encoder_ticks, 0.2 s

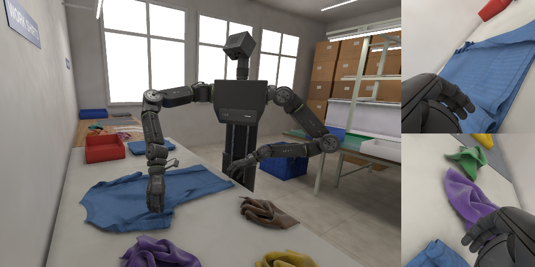R joints 85 38 -125 81 63 -17 39, 590 -188 73, 0 0 -100, 87 49 0, 34, tips 12 16 104, 18 63 105, 3 63 105, -11 63 102, -23 65 92. L joints 0 51 -75 132 -10 -30 26, 189 13 51, 12 -28 -95, -38 87 -30, 33, tips 13 -16 104, 18 -62 106, 3 -62 105, -10 -63 103, -23 -64 92. Torso joints 812. Base. Camera 1142 157 514, -92 -32 -24, -34 94 3
3010,2482,626,2966,2764,1851,2492,34,12,16,104,18,63,105,3,63,105,-11,63,102,-23,65,92,2051,2626,1193,3551,1939,1704,2343,33,13,-16,104,18,-62,106,3,-62,105,-10,-63,103,-23,-64,92,812,0,0,2048

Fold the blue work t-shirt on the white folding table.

2997,2454,620,2925,2836,1874,2414,34,12,16,104,18,63,105,3,63,105,-11,63,102,-23,65,92,1880,2577,1311,3521,1756,1730,2445,33,13,-16,104,18,-62,106,3,-62,105,-11,-63,103,-23,-65,92,813,0,0,2048
